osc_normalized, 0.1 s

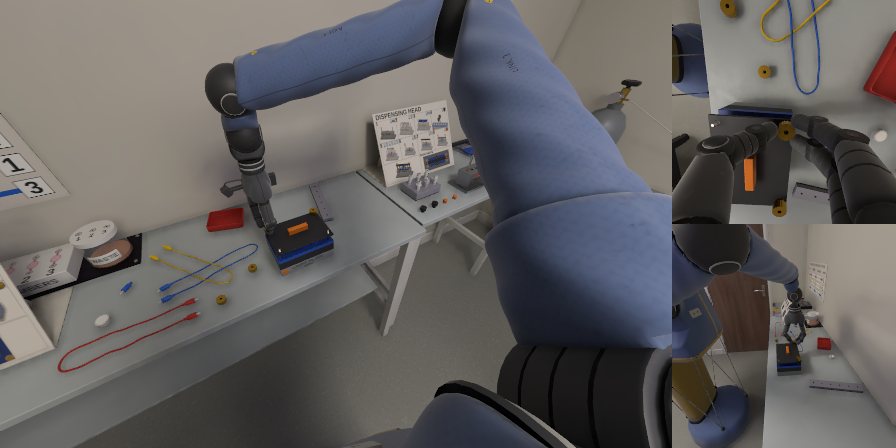R 703 -62 119, 0 0 -100, 99 12 0, 16, tips 0 -20 177, 15 18 178, -15 19 179. Base. Camera 134 -37 591, 69 -29 -66, -39 -92 0

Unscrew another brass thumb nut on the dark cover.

[-0.004, 0.001, -0.001, 0.002, 0.004, 0.065, 0.82, 0.000, 0.000, 0.000, 0.000, 0.022, 0.001, 0.000, -0.013, -0.005, 0.000, 0.000, 0.000]
